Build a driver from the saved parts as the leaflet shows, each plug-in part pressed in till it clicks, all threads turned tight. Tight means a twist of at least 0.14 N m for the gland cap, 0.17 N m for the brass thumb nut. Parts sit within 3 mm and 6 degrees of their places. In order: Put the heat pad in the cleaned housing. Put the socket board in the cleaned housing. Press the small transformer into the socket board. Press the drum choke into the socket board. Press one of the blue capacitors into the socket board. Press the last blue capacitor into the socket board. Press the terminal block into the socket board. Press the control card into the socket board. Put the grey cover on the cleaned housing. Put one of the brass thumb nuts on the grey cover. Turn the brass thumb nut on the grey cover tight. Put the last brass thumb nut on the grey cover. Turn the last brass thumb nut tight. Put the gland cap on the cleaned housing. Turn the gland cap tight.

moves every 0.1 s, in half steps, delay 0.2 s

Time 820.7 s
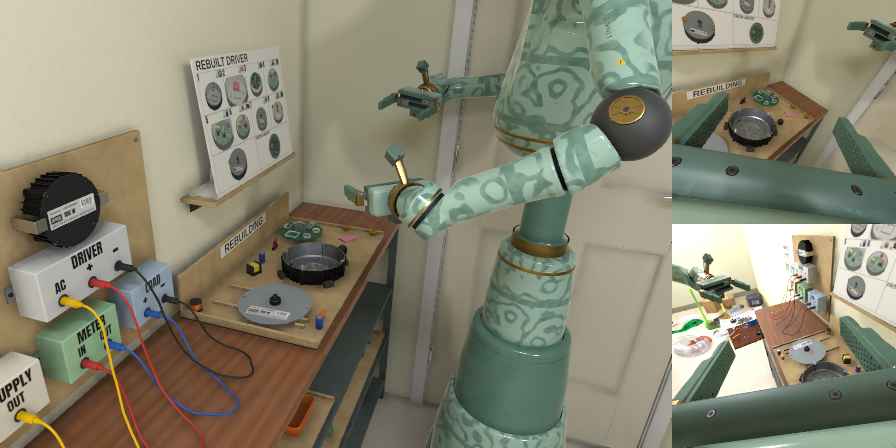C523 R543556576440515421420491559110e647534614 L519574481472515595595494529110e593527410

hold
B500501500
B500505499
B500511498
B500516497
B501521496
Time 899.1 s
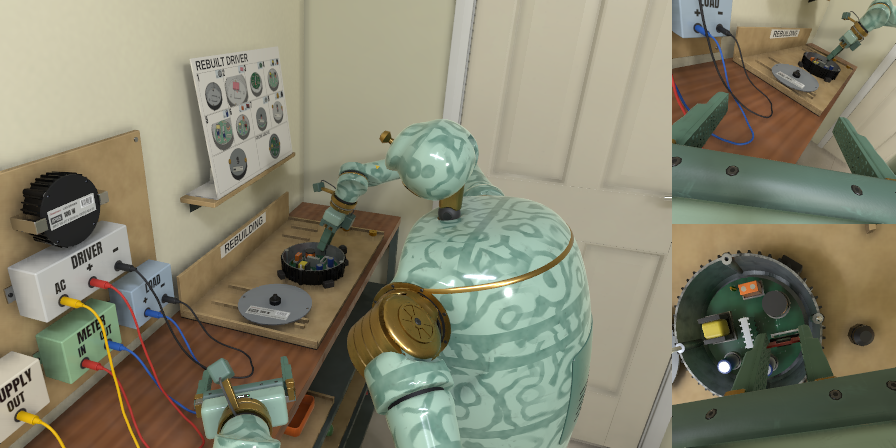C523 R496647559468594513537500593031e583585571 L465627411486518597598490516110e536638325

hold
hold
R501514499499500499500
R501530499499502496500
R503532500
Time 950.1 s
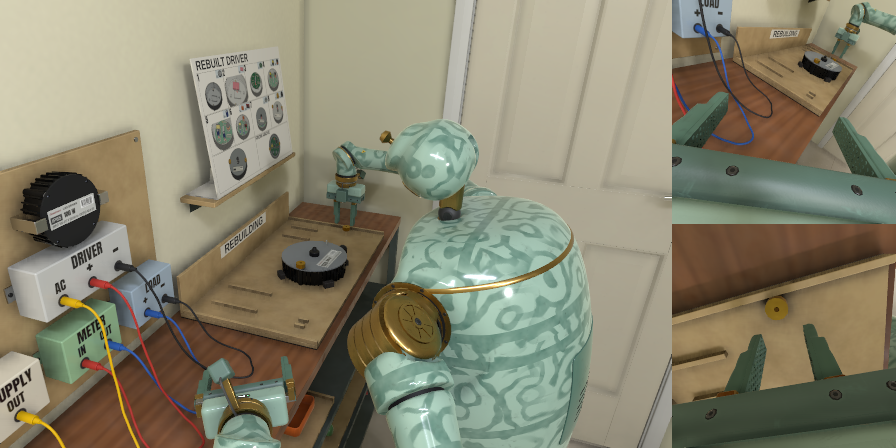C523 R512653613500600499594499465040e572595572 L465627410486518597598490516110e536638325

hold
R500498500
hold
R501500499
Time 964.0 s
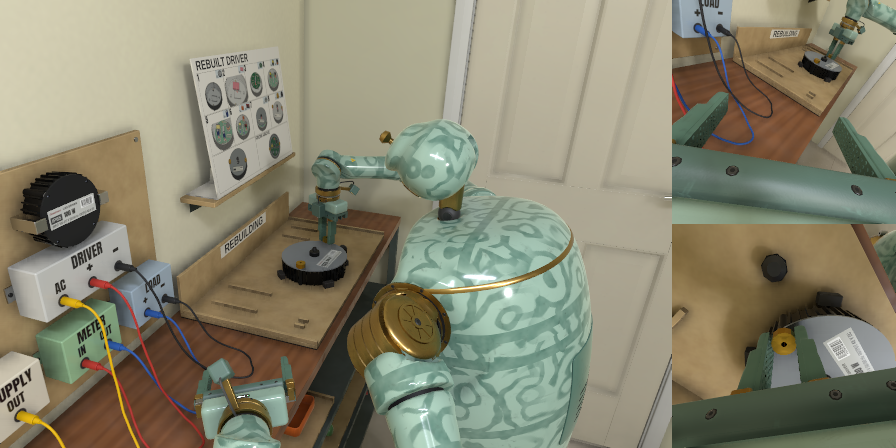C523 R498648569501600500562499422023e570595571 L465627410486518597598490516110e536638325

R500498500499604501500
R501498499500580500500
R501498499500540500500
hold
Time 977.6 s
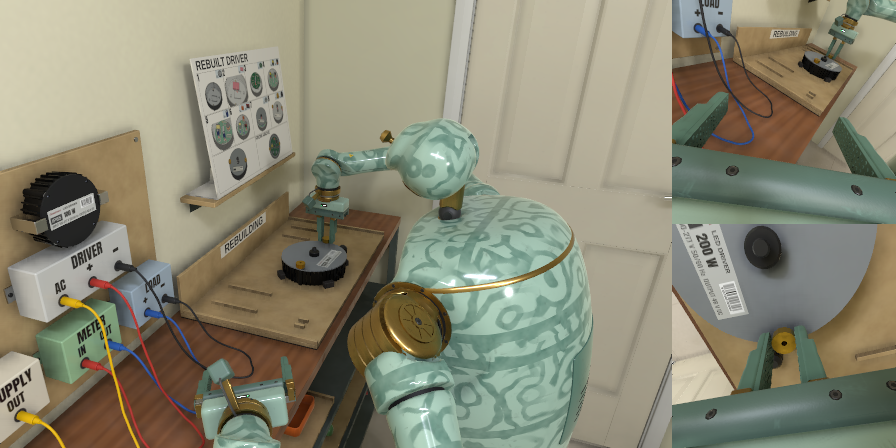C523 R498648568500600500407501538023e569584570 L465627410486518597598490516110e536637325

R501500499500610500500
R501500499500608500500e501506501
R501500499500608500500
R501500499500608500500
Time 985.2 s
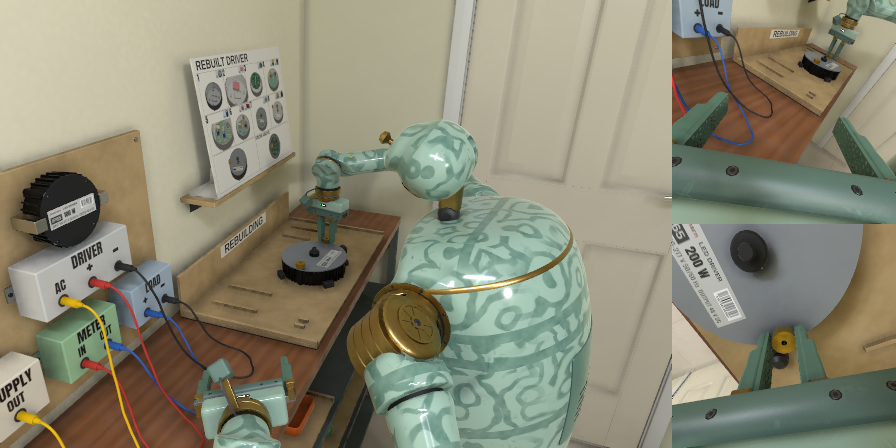C523 R498648568500600500413500550023e570585570 L465627410486518597598490516110e535638325

R500498500499604501500
R501498499499604501500
R501498499500604500500
R501498499500604500500
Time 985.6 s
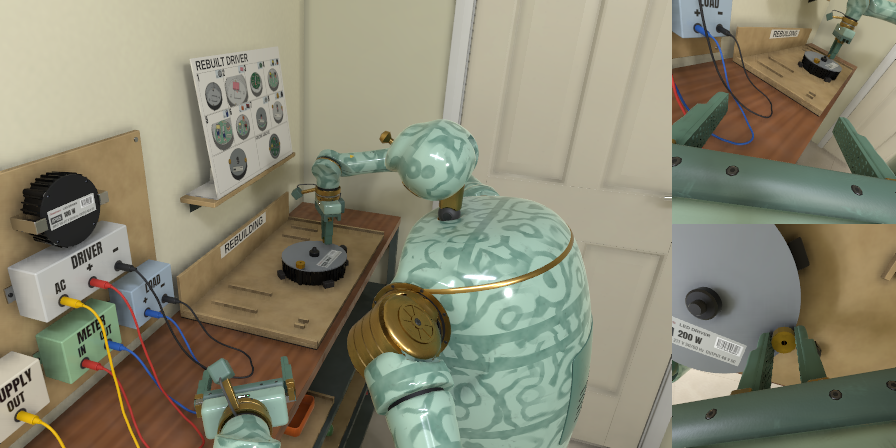C523 R498648568500600500483500599023e570586570 L465627410486518597598490516110e535638325

R501498499499604501500
R501498499499604501500
R501498499499604501500
R501498499499604501500
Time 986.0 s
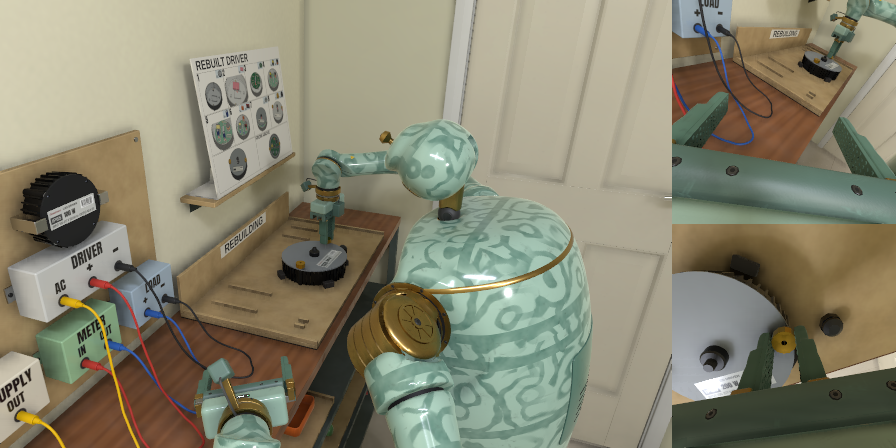C523 R498648568500600500558500582023e570588571 L465627411486518597598490516110e535638325

R501498499499604501500
R500498497499604501500
R500498497499604501500e500504500
R500498497499604501500
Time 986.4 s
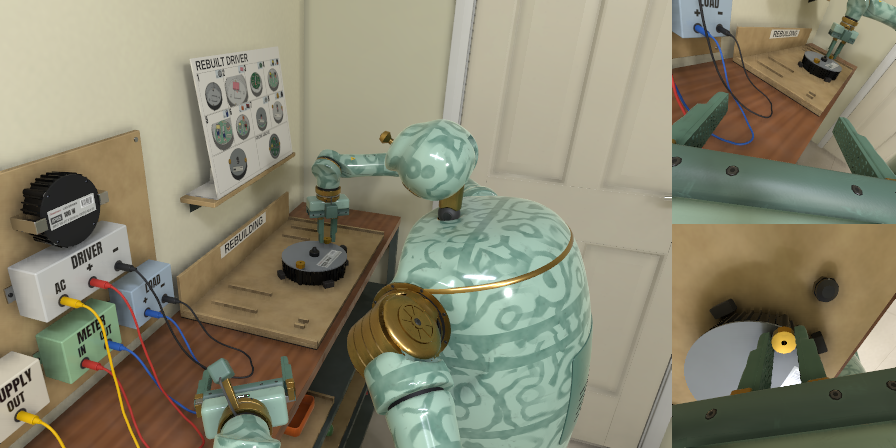C523 R498648569501600500599499517023e570591571 L465627411486518597598490516110e535638325

R500498497499604501500
R500498497499604501500
R500498497499604501500
R499498499499604501500
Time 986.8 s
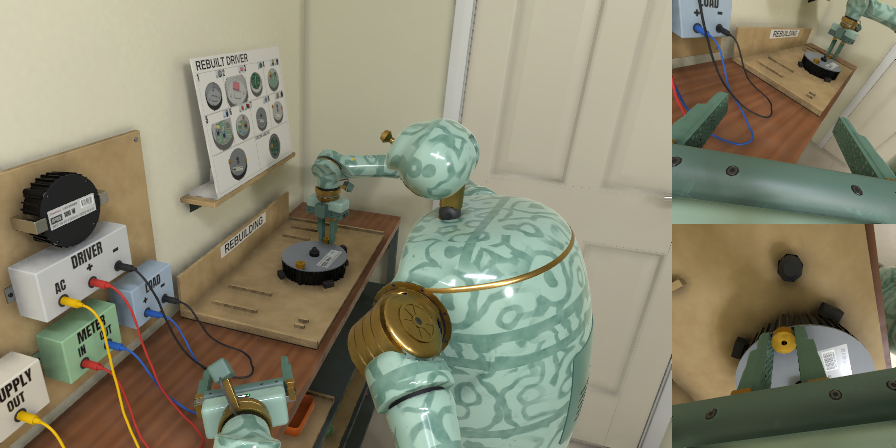C523 R498648568501600500582499442023e570593571 L466627411486518597598490516110e536637325

R499498499499604501500
R499498499500596500500
R500498500500562500500
hold
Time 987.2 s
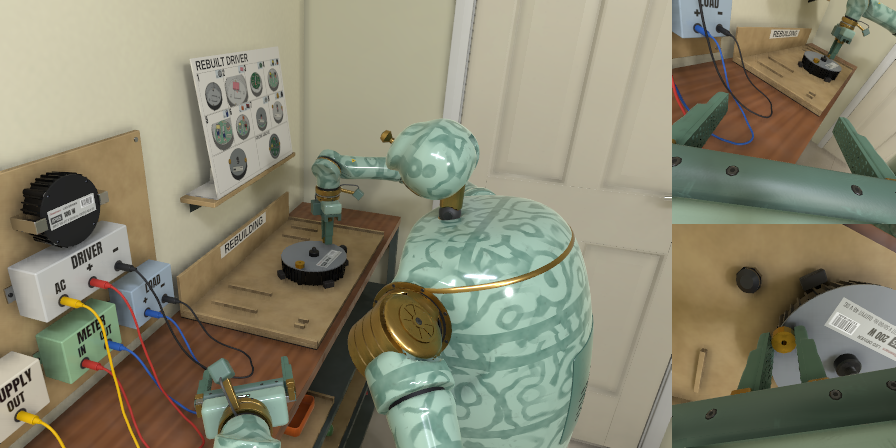C523 R498648568501600499519499402023e570596571 L466627410486518597598490516110e536637325

hold
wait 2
R500498500501502501510
R500498500501502501509
hold
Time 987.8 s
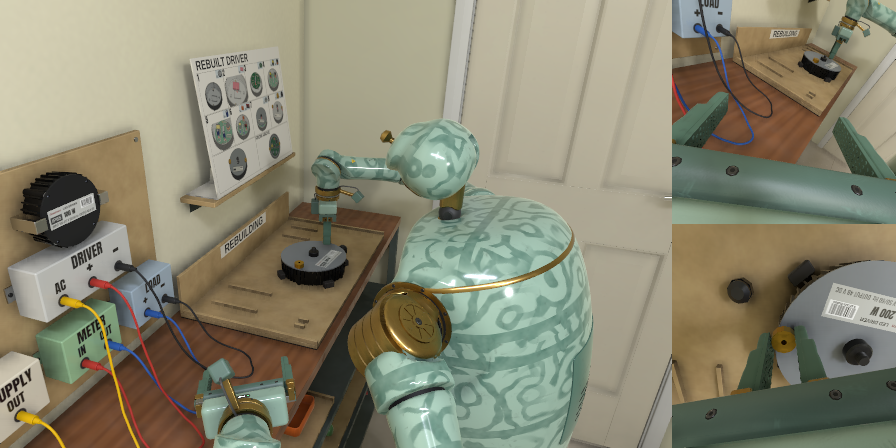C523 R498648568501600499501499400023e570597571 L466627410486518597598490516110e536637325

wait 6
R500500500
hold
hold
hold
R501484499500498500500
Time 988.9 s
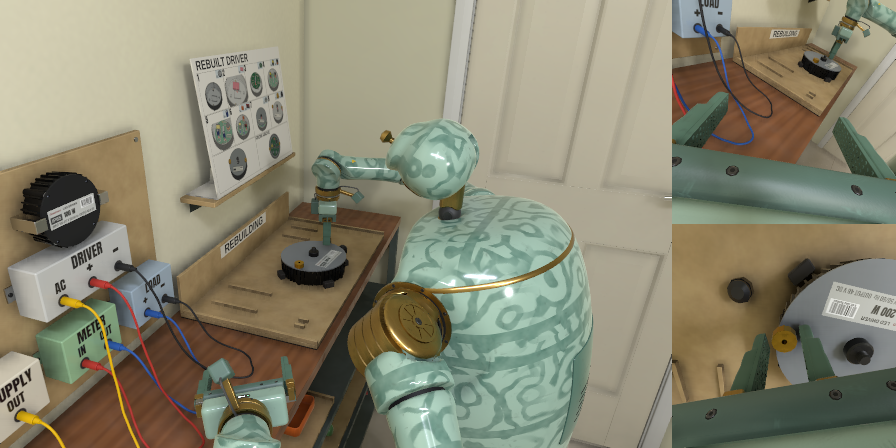C523 R498648568500600500500500400032e570597571 L465627410486518597598490516110e536637325

R503470500500492500500
R504468501500470500500
R508476503500450500500
R511484503500440500500
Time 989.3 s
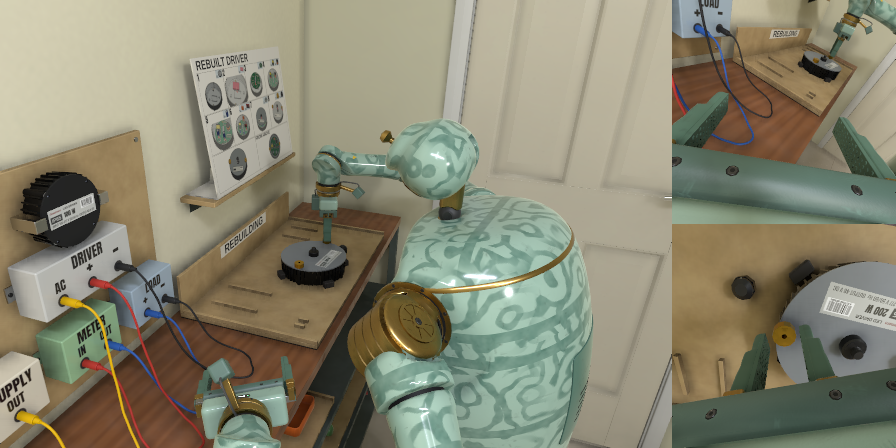C523 R498644568500600500506500400032e570595571 L465627410486518597598490516110e536637325

R513486504500438500512
R513486507500436500500
R513490507500436500500
R513492507500436500500
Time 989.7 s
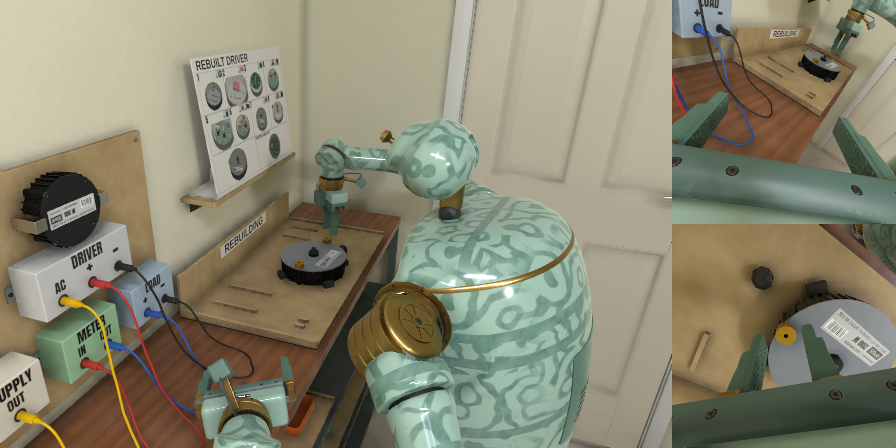C523 R500641569500600500549500413045e572592571 L465627410486518597598490516110e536637325

R513494507500436500500
R513494507501436501500
R514496508501436501500
R513498510500438500500
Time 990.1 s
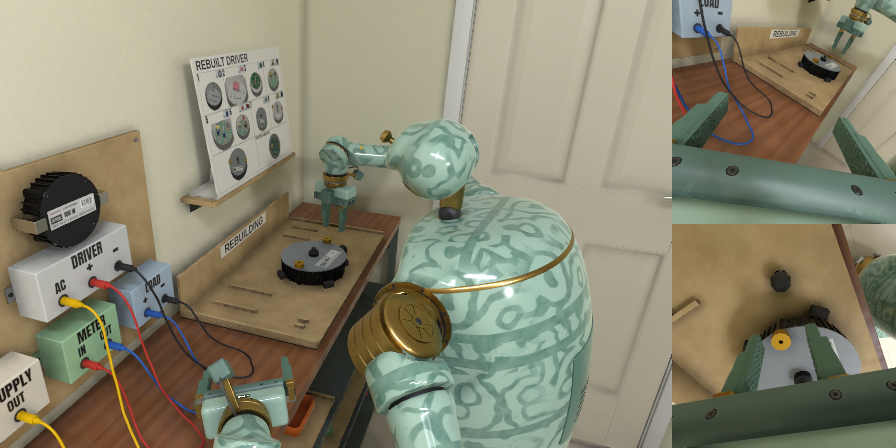C523 R503639571500600499584500446044e575590572 L465627410486518597598490516110e536637325

R511500508500438500500
R511502508501436499500
R510502510501436499500
R510504510500436500500
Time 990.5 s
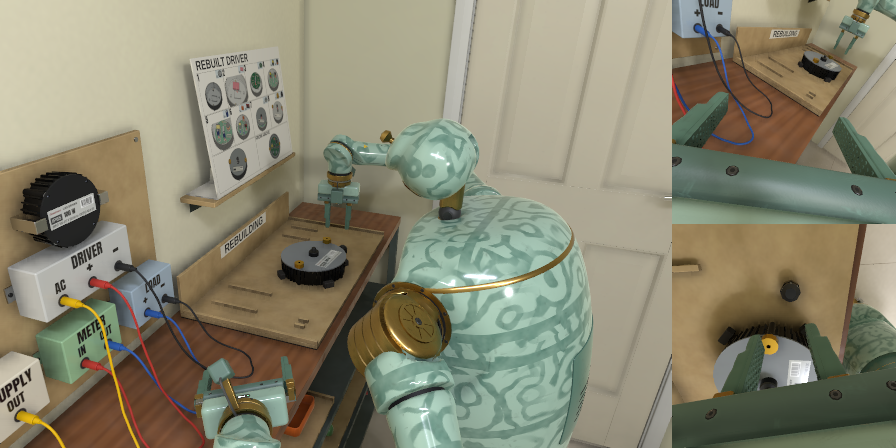C523 R505639573500600499600500491044e578589572 L465627410486518597598490516110e536637325

R508506508500436500500e510488499
R508508508500438500500e507488499
R507508507500438500500e506498500
R507510507501436499500
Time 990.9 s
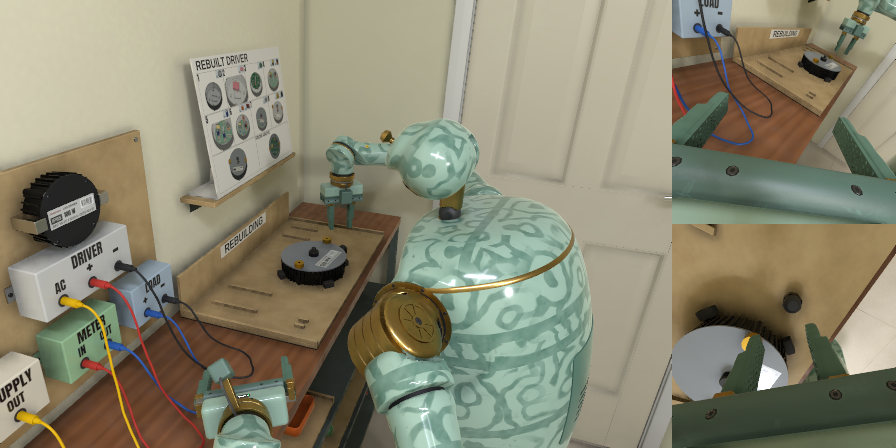C523 R507640575500600499592500538044e579587572 L466627411486518597598490516110e536637325

R506512506503436500500
R506512506501436501500
R506512506500436500500
R504512504500436500500
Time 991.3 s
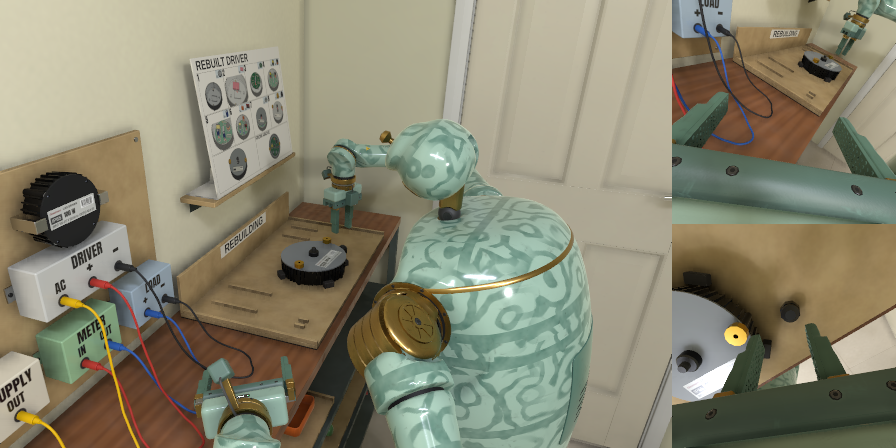C523 R508643577501600500569500573044e580587572 L465627410486518597598490516110e536638325

R503514503500438500500
R503516503500438500500
R503516503500436500500
R503516503501436501500
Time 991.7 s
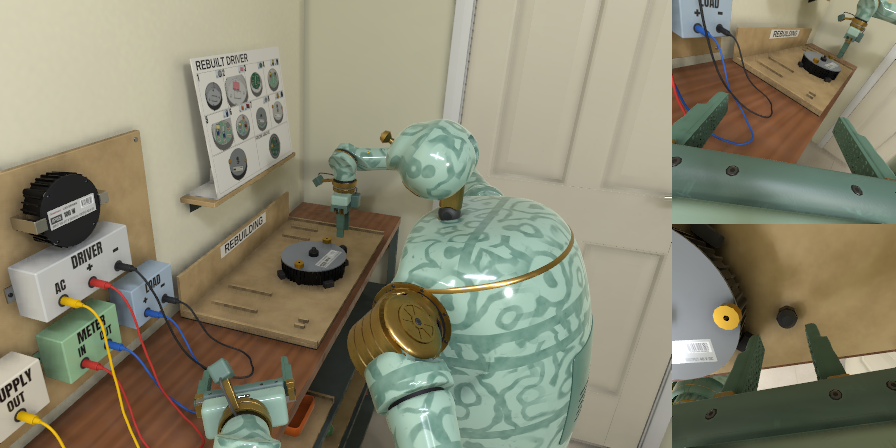C523 R509646578501600500522500598044e581588572 L466627410486518597598490516110e536638325

R501516501501438501500
R501516501500438500500
R500516500500442500500
R500514500501454501500
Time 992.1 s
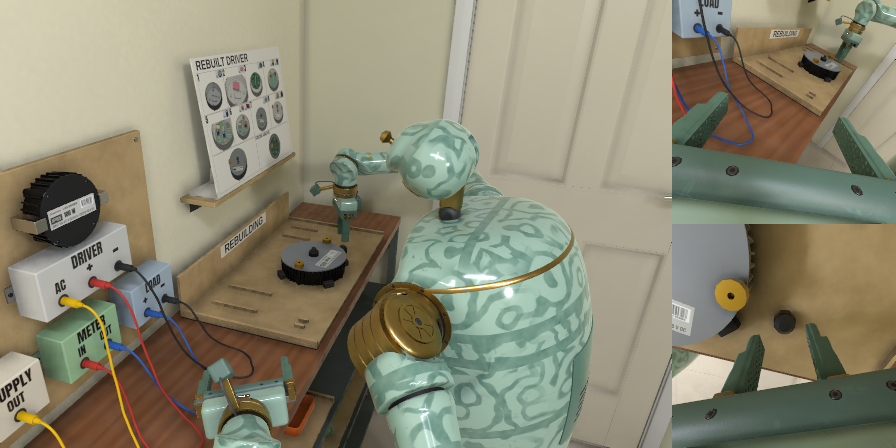C523 R510650578500600500480500598044e582588572 L466627410486518597598490516110e536638325

R501510499500468500500
R501504499500484500500
hold
hold
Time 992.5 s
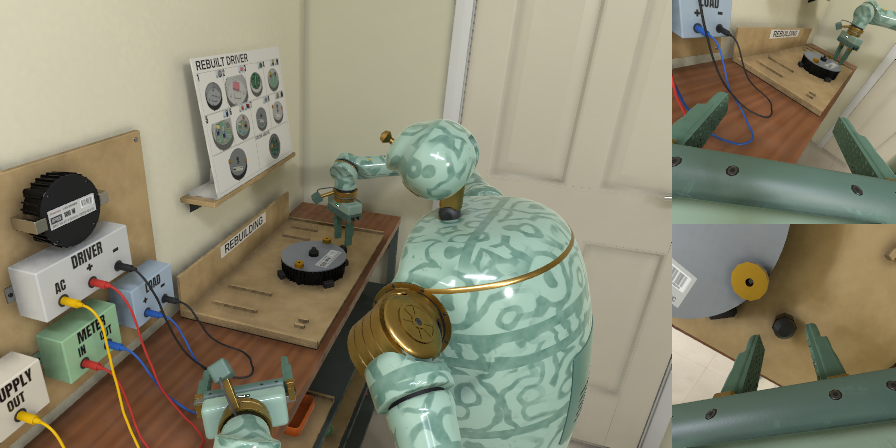C523 R510653578500600500446500584044e582589572 L466627410486518597598490516110e536638325

R501508501500500500500
R501520501500498500500
R501528501
R501530501
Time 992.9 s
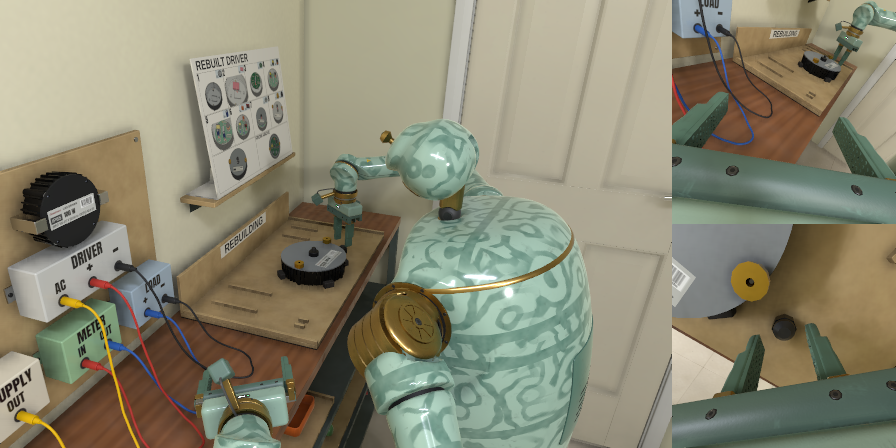C523 R510654578500600500445500584044e582590572 L466627410486518597598490516110e536638325

R503528500
R501522499e494500500
R500512500e494498500
R500502500
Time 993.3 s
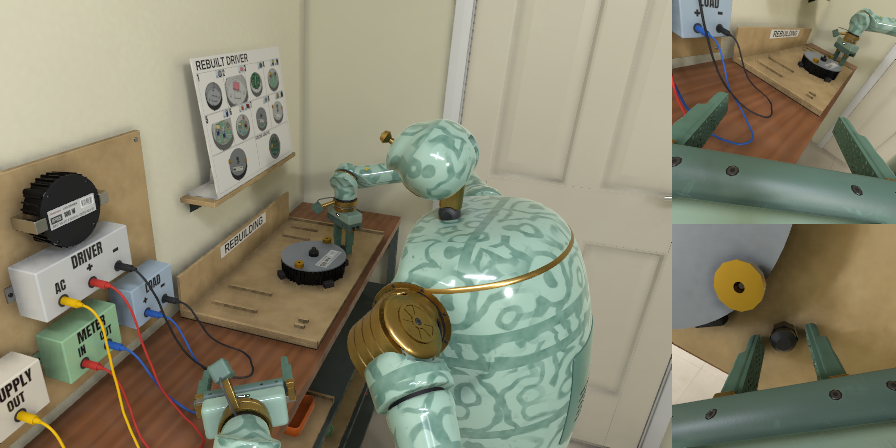C523 R510661579500600500445500583044e581592572 L466627410486518597598490516110e536638325

hold
R500498500500500500472
hold
hold
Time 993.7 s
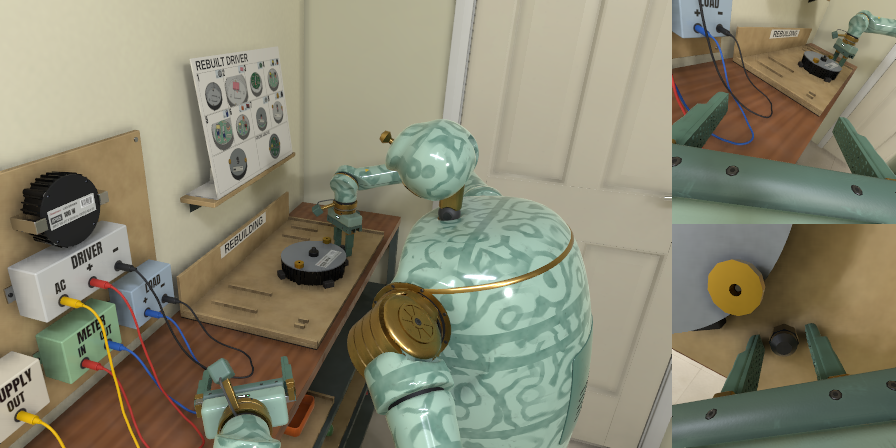C523 R510662579500600500445500583044e581592572 L466627410486518597598490516110e535638325

hold
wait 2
R501484499500496500500
R500468497500490500500
R499448493500476500500
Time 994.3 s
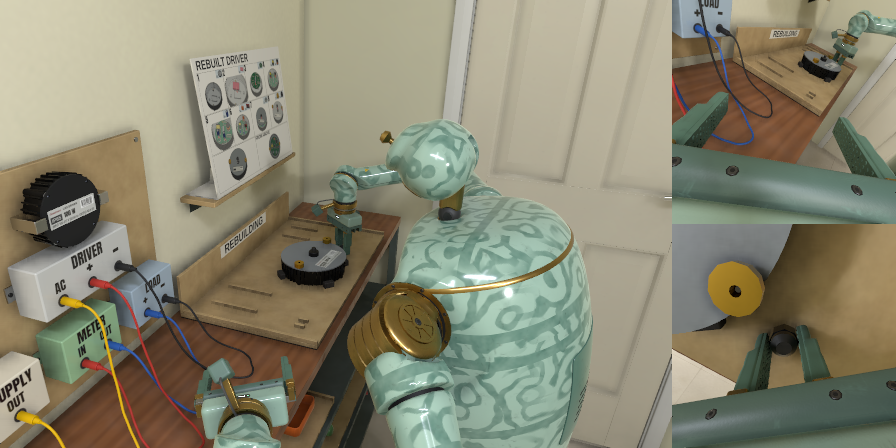C523 R510662579500600500445500583028e581592572 L466627410486518597598490516110e535638325

R494436486501460499500
R490434476501448499500
R487440467500446500500
R483452458499446499500
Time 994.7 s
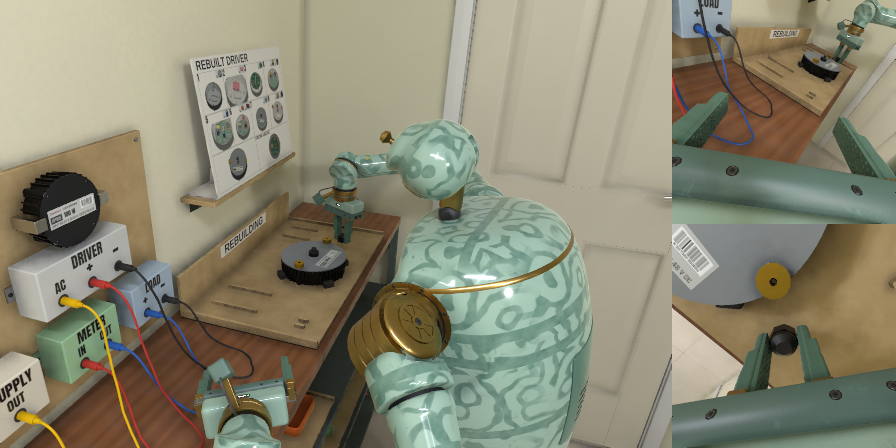C523 R509650576500600500427500568028e581588572 L466627410486518597598490516110e535638325

R475466449499444499500
R466478446500444500500
R459484445500446500500
R456490445500448500500
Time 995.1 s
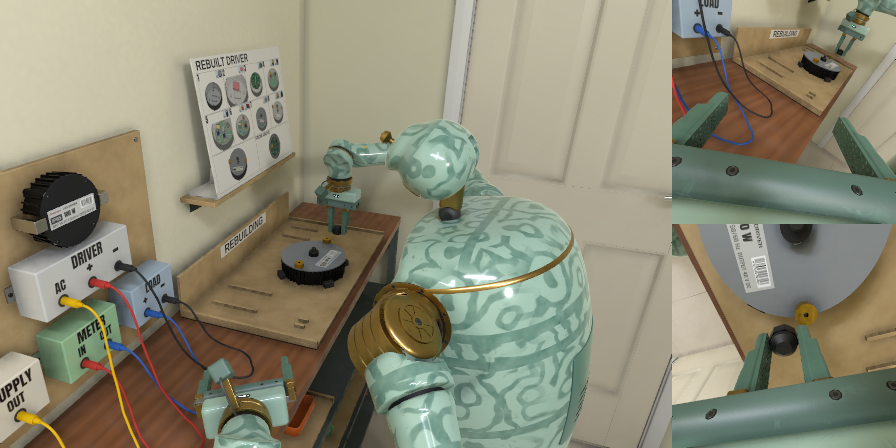C523 R504640567500600500405500532028e577582571 L466627410486518597598490516110e536638325

R455494449500452500500
R460496460500466500500
R472496475500480500500
R486498489500490500500
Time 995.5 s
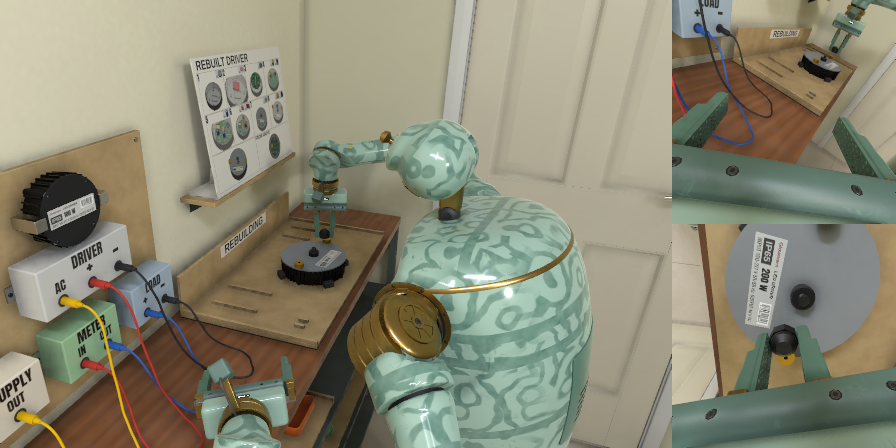C523 R495639555500600500400500495028e567579568 L465627410486518597598490516110e535638325

hold
hold
hold
R494502492
R487508484
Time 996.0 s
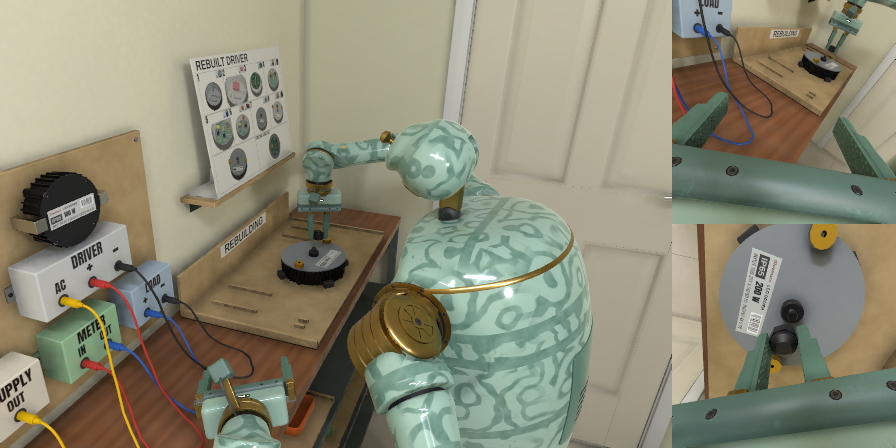C523 R492638553500600500401500489028e563578567 L466627410486518597598490516110e535638325

R487516484
R490522490499500501500
R494520494
R499516499
